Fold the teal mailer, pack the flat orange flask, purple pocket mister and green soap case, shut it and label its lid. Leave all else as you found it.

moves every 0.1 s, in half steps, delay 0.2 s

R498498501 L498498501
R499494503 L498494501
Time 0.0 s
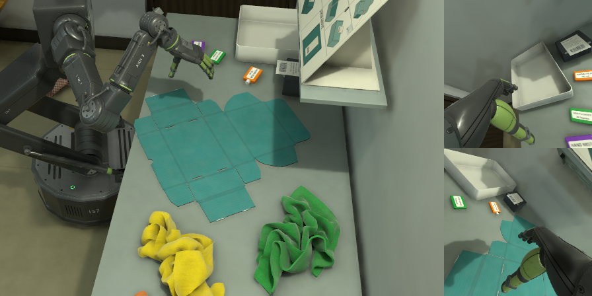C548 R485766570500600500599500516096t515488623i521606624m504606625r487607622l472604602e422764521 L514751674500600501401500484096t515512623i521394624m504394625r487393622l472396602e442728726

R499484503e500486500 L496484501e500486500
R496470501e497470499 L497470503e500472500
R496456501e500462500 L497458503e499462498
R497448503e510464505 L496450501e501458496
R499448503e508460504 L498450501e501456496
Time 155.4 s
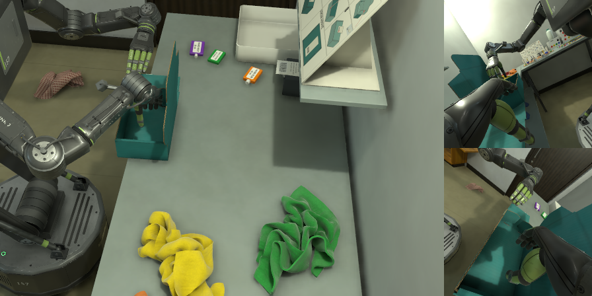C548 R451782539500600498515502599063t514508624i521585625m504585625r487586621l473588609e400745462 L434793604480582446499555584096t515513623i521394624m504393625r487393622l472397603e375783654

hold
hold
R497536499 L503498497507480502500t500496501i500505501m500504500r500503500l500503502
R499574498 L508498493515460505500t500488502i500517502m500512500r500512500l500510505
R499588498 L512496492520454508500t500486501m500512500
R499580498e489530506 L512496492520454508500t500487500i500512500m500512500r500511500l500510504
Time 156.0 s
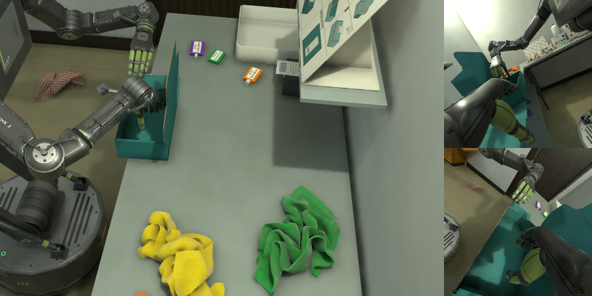C548 R451788538499600498515502599063t514508624i521585625m504586625r487586621l473588609e400747462 L435793603484584448489551585096t515510624i521398625m504396625r487396622l472399604e373783655

R497562499 L512498492518454509500t500490500i500510500m500512500r500511500l500511502
R497542499 L513498489518454509500t500488500i500510500m500512500r500512500l500511501
R497528499 L513498489520454508500t500487500i500511500m500512500r500512500l500510500
R497524497500502500500 L511500490520454508500i500504500m500507500r500510500l500504500
R499524496i500502500 L514500491519454506500t500498500i500504500m500505500r500505500l500503500
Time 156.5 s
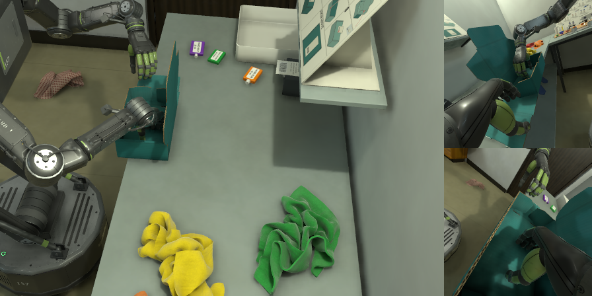C548 R451804538500600499515501599061t514508624i521584625m504584625r487586621l473588609e397755464 L440793601497592460449533579056t515489625i521420626m504417625r487416622l472418609e364785657

R499524496m500503501 L518500490520454508500t500502500m500501500r500503500
Rt501501501i500503501 L520500491518454509500t500495499i500505499m500502499e512512474
R498524494m500504501 L518500491518454509500t500497500i500500499m500502500e520516465
Ri499504501 L518500490520454508500t500494499i500503499m500503499
Rt501501500i499505500m499504501 L518500491520454508500t500501500i500498500m500501500
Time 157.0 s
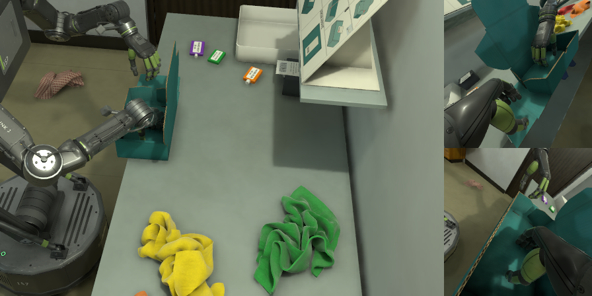C548 R451804539500600500516500599061t515507624i522583625m504584625r487586621l473588609e396755464 L444794600504597477417516554041t515482624i521427625m504423625r487424622l472422609e363786655

Rt501501500 L521500493520452508500
Ri499505500 L522500490520454508500
Rt501501500i499506500m500504501 L526502478517460507500
L532504463515468505500
L533504454508482504500
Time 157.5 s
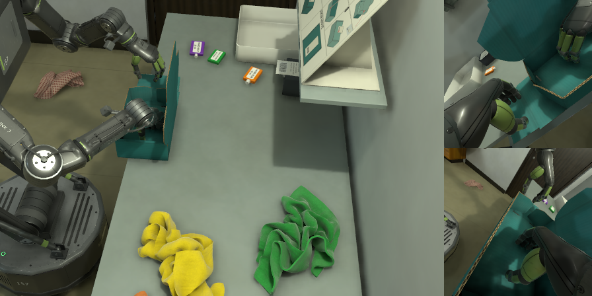C548 R451804539500600500516500599061t515508625i521584625m504585625r487586621l473588609e397755464 L449794597502600496401502515041t515481624i521425625m504425625r487424622l472422609e373789643

Ri498506500 L530504453503494501500
L518502472
Rm499504501 L506500492
hold
hold
